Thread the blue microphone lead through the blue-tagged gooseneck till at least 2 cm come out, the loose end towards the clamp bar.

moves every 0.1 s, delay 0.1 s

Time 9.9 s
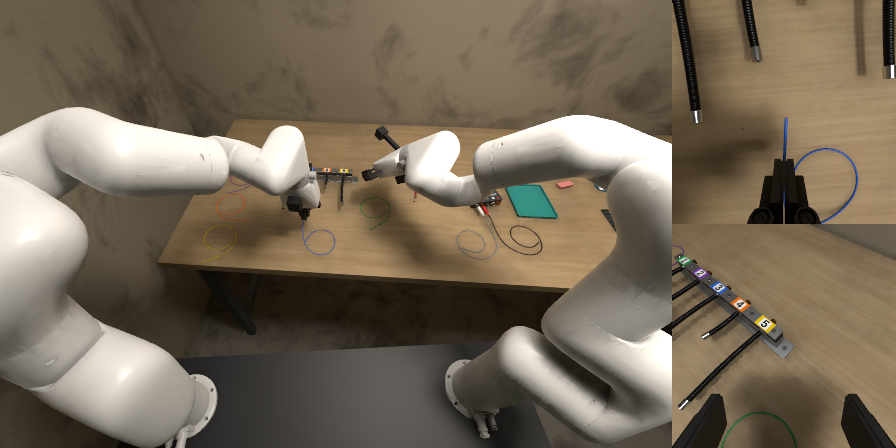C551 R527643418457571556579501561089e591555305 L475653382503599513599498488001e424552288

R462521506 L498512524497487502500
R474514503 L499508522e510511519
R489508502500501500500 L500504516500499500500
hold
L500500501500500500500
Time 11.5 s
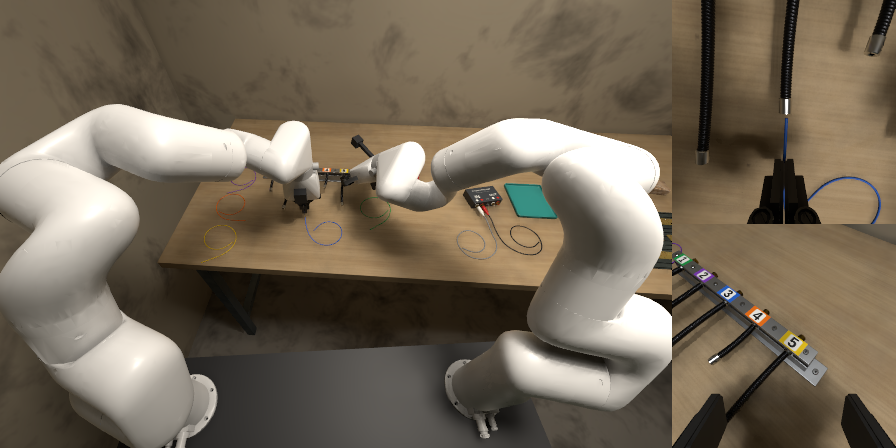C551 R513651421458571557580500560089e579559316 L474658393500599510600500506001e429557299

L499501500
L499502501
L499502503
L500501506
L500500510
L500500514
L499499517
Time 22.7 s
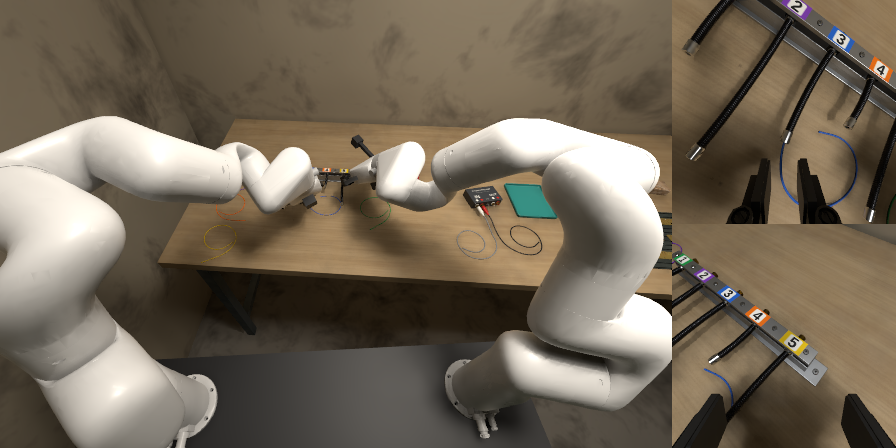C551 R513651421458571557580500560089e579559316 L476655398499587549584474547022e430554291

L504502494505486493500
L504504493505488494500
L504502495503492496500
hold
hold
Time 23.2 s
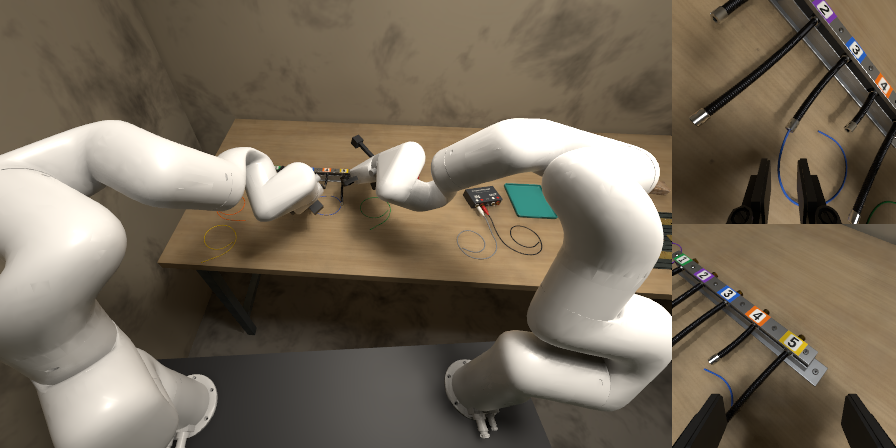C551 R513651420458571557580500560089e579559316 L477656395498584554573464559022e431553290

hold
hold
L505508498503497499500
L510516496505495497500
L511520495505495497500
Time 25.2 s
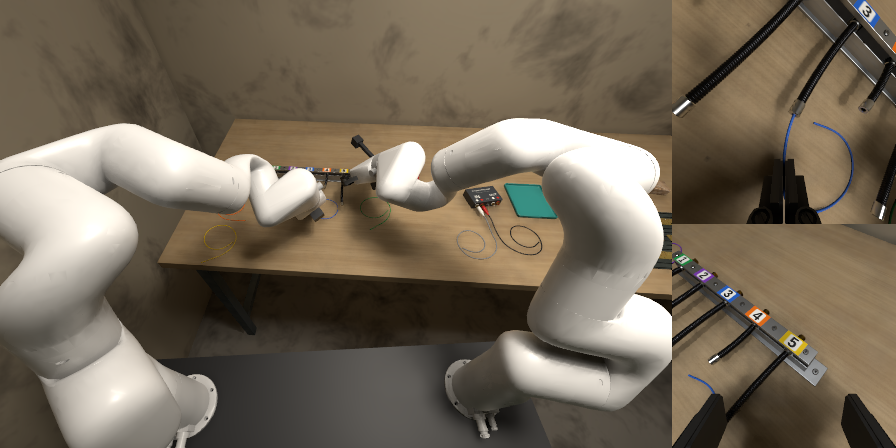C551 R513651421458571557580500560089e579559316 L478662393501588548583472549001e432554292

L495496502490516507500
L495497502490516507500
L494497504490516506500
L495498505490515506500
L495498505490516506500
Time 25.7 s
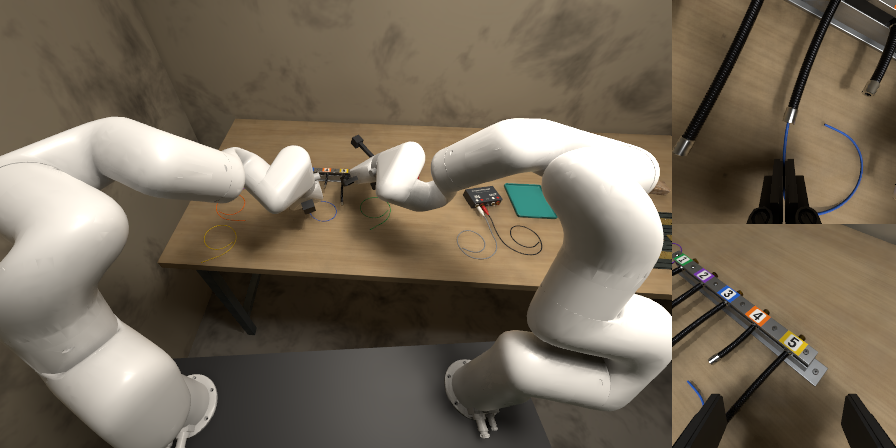C551 R513651421458571557580500560089e579559315 L476660395502595532595489528001e429555295

L496498506490515507500
L496498510492513506500
L497498514494510504500
L497499514496506502500
L498499511498502501521
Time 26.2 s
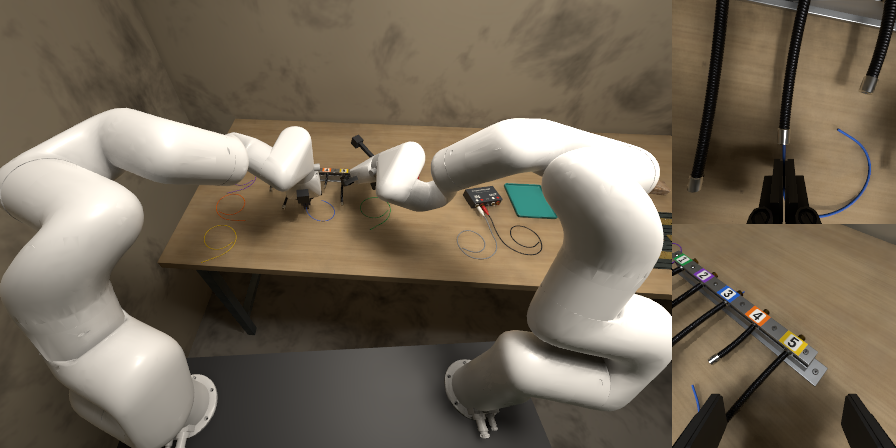C551 R513651421458571557580500560089e579559315 L474659399499598521599499510001e429557300

hold
hold
hold
L500499501501499500500
L500496500504494498500
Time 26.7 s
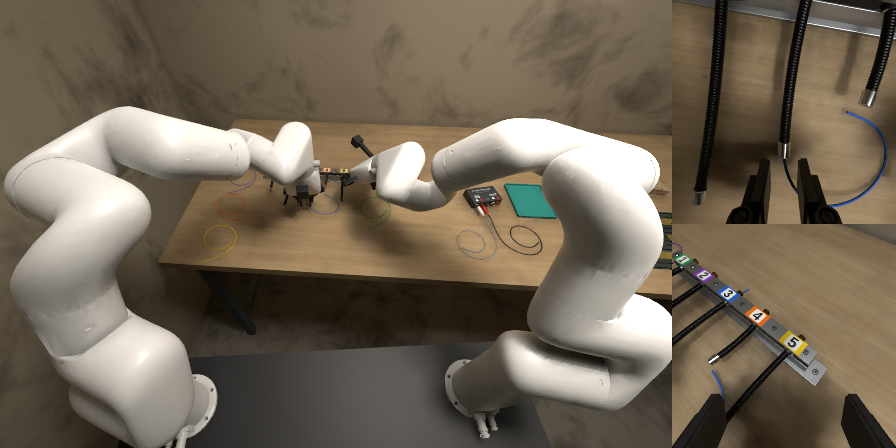C551 R513651421458571557580500560089e579559316 L474659401499598520600499510022e429559303

L501492500507489495500
L501491499509485494500
L502492499510484494500
L502495496510484494500
L502495496510485494500
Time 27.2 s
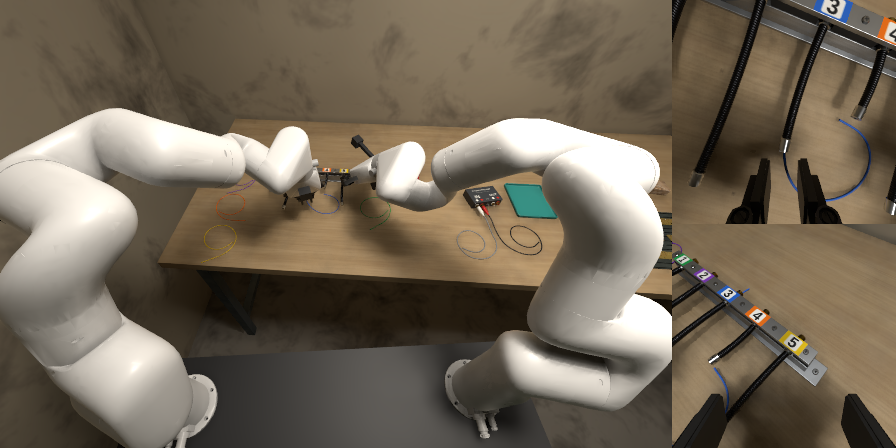C551 R513651421458571557580500560089e579559316 L475656401501595532595489529022e429556298

L502497495509485494500
L504498494509485494500
L503500493510484494500
L503501493510485494500
L504502492509486495500
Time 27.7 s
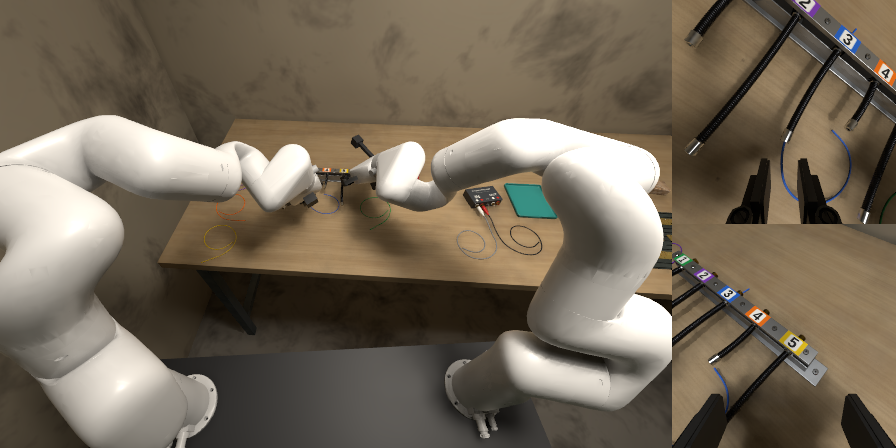C551 R513651421458571557580500560089e579559316 L476655398500587549581472551022e429554292

L504502493507488495500
L503501495505492497500
hold
hold
hold
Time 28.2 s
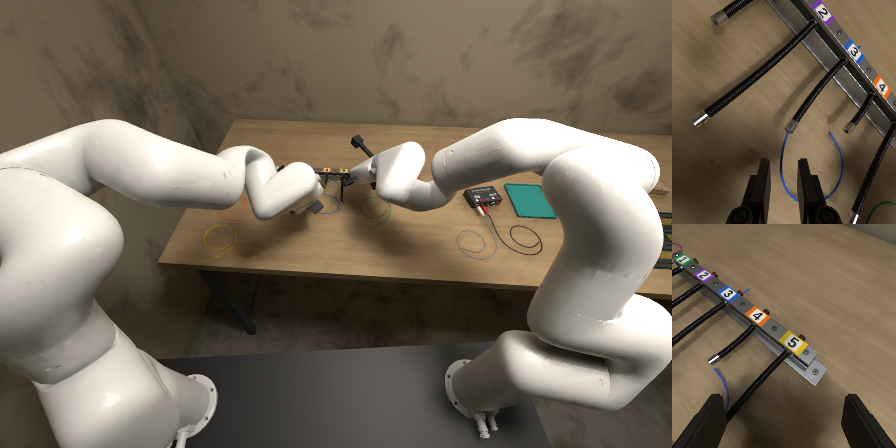C551 R513651421458571557580500560089e579559316 L477655396497584555573465558022e431553290

hold
L505509500502497498500
L510517499505494496500
L510521498505494496500
L506513500504495496500
L500506502502497498500
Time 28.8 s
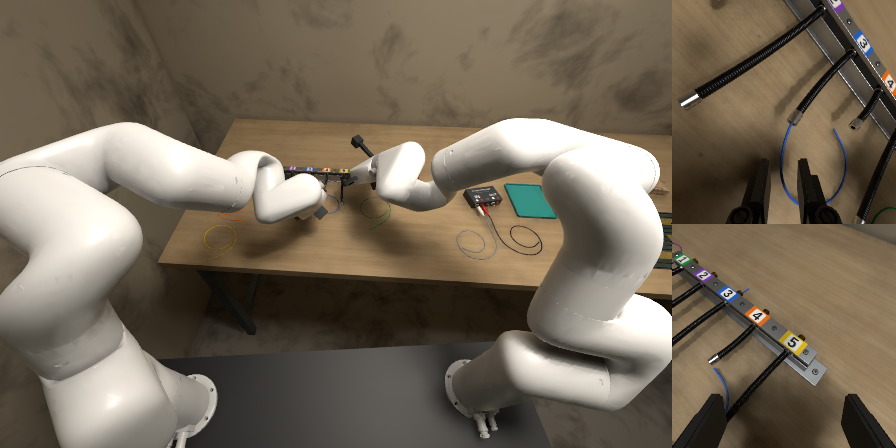C551 R513651421458571557580500560089e579559316 L480661395497581559568458560022e435555292

L501504499
hold
L499500500500500500477
hold
hold
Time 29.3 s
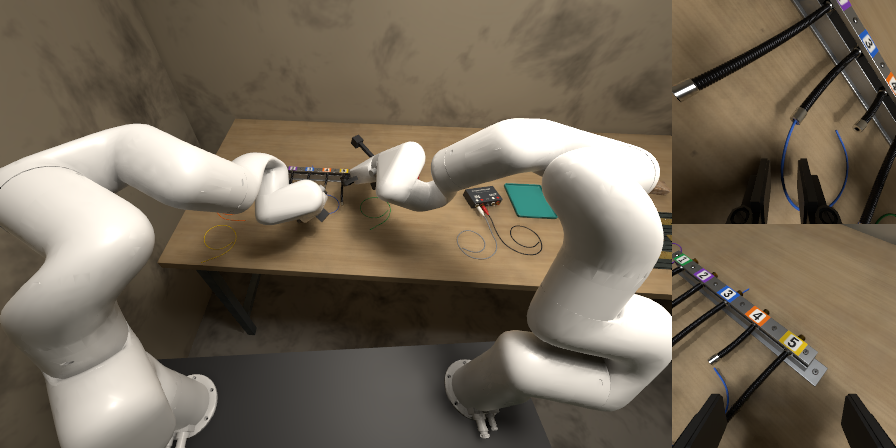C551 R513651421458571557580500560089e579559316 L480662395497580560566457561021e436556293

hold
L500500500500501500500
L499499499497506502500
L497499499493511505500
L496498499491514506500
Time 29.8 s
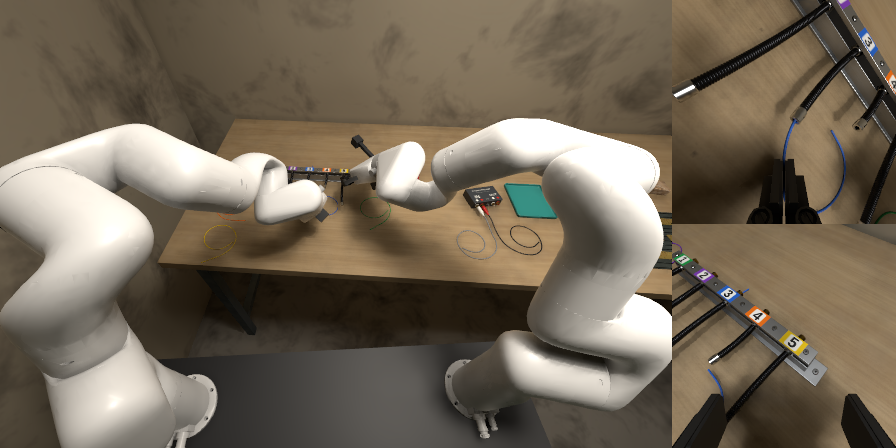C551 R513651421458571557580500560089e579559316 L480662395498581559568458560001e435556293

L497498498490515506500
L496498498491515506500
L495498500491516507500
L495498501490516507500
L495497502490515507500
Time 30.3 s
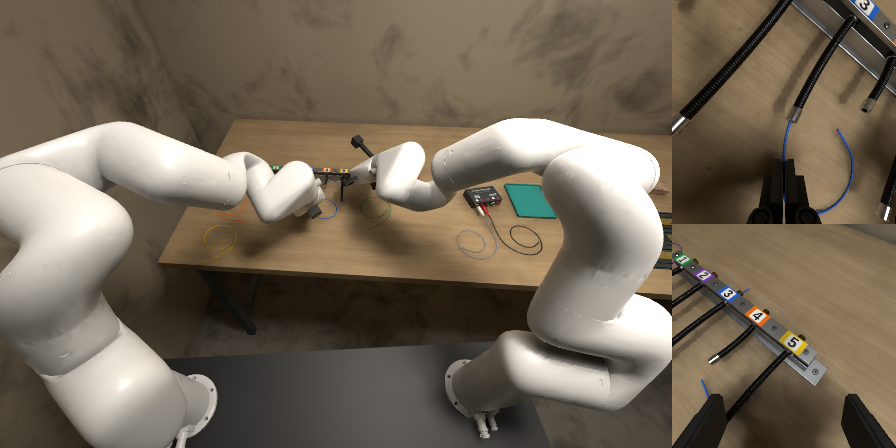C551 R513651421458571557580500560089e579559316 L478661394502589545585475546001e430555294

L495498503490515506500
L495499503490516506500
L495498505491516506500
L496498505491515506500
L497499508492513506500
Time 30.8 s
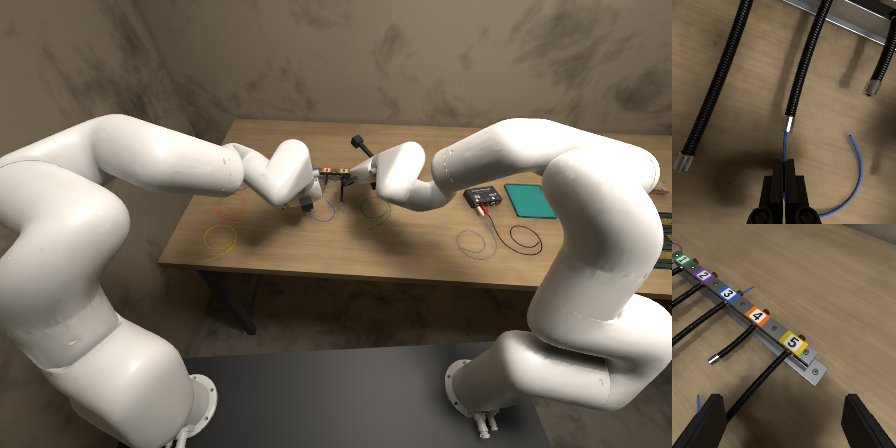C551 R513651420458571557580500560089e579559315 L475660396502596530597491524001e428556297

L497499511493511505500
L497498511496506503500
L498499509
hold
hold
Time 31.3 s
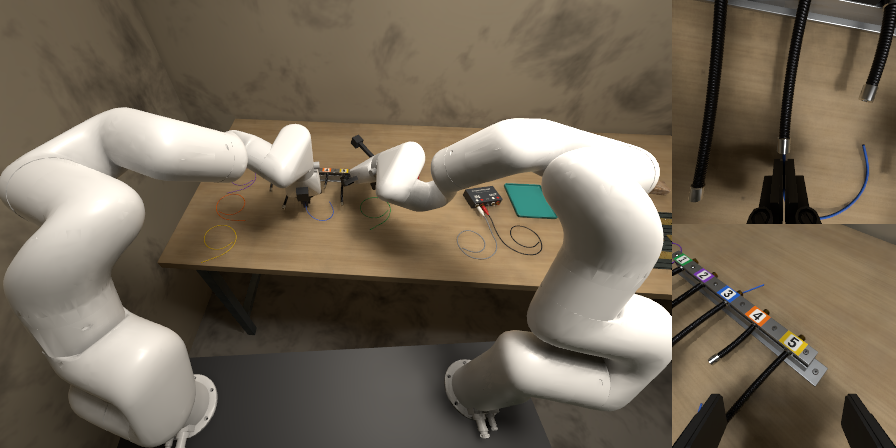C551 R513651421458571557580500560089e579559316 L474660401499598520599499510001e428559303

L500500501500500500500
hold
hold
L500500500500500500521
hold
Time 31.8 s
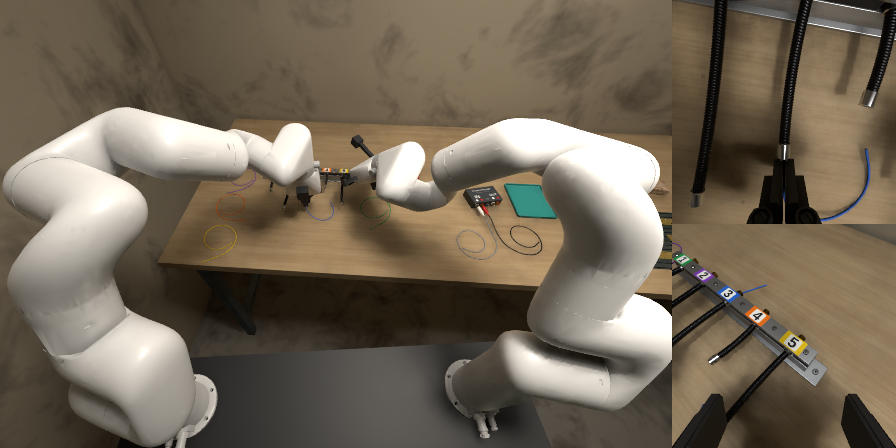C551 R513651421458571557580500560089e579559316 L474660401499598520599499510001e428559303

hold
hold
hold
hold
L500496499501500500513
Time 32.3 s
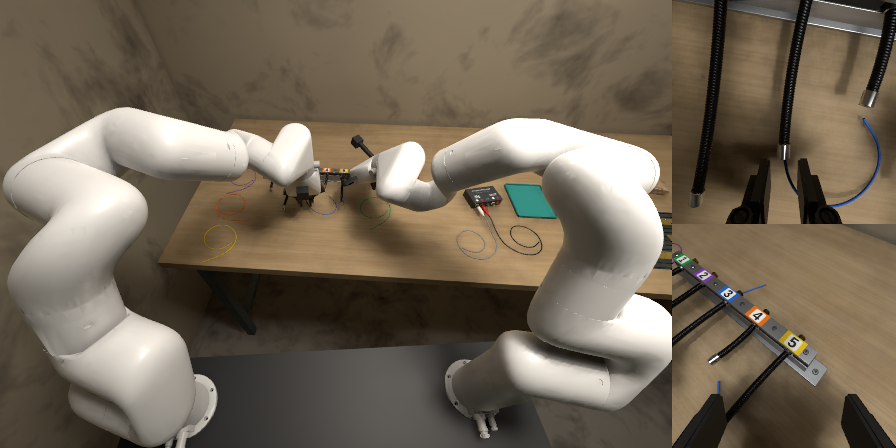C551 R513651421458571557580500560089e579559316 L474660401499598520599499510022e428559303

L500488499504501500500
L501477498508502501500
L501466497512502502500
L501459495515502502500
L500453496516502501500
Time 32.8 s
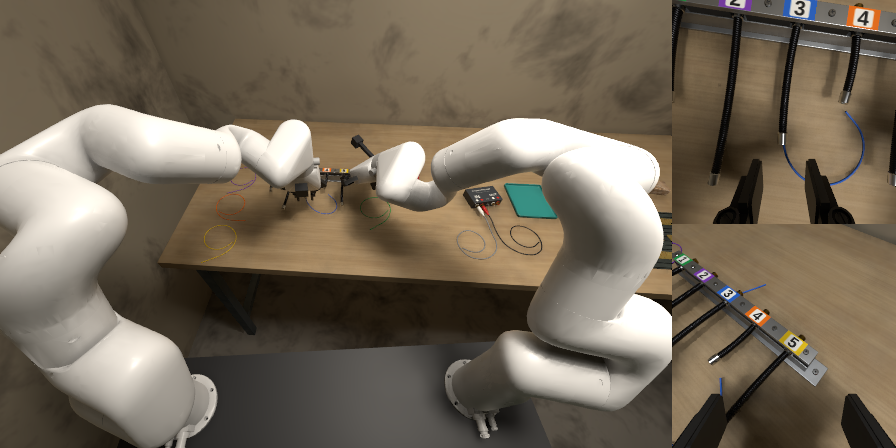C551 R513651421458571557580500560089e579559316 L474647400498594535600499507035e426554294

L499456496515502501500
L500463496512502502500
L501474496508502501500
L500487498504501501500
hold
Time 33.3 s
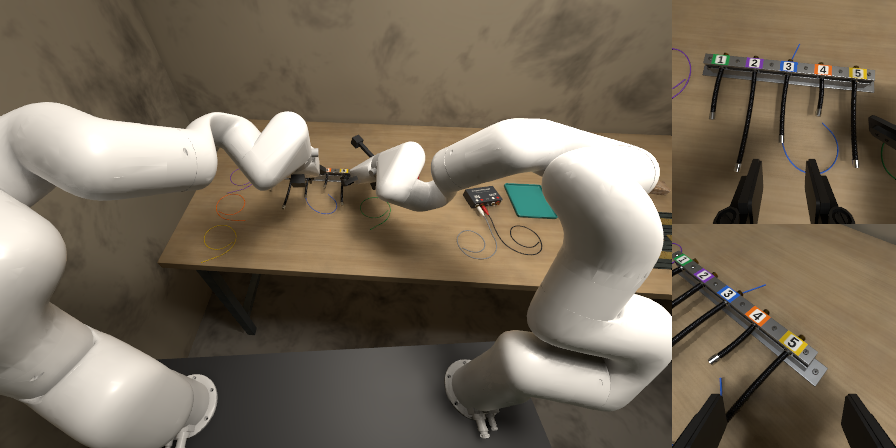C551 R513651421458571557580500560089e579559316 L475632398498586551600500504035e423550283

hold
hold
hold
hold
hold
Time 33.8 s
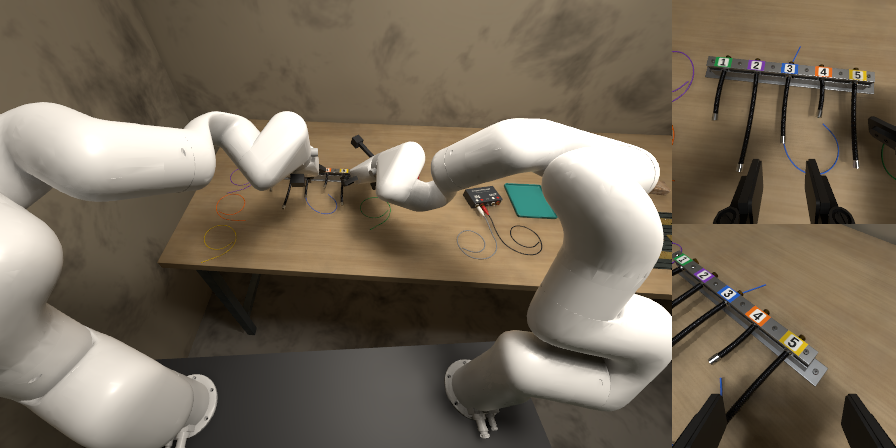C551 R513651420458571557580500560089e579559316 L474632398498586551600500504035e422550282

hold
hold
hold
hold
hold
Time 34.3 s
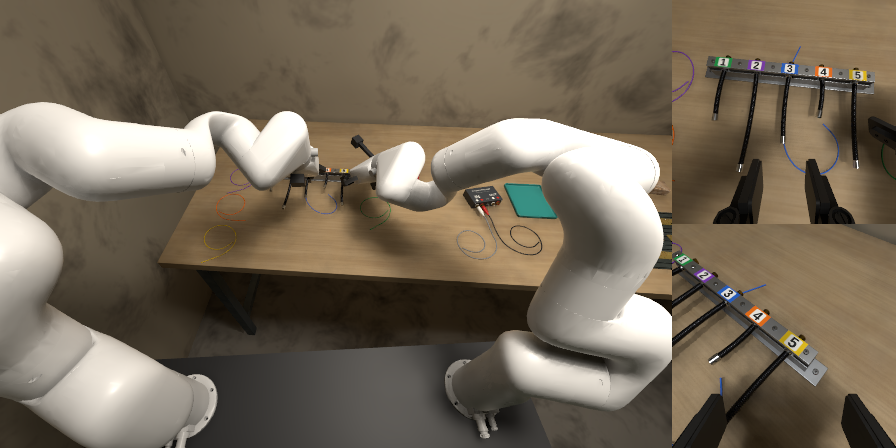C551 R513651420458571557580500560089e579559316 L474632398498586551600500504035e422550282

done
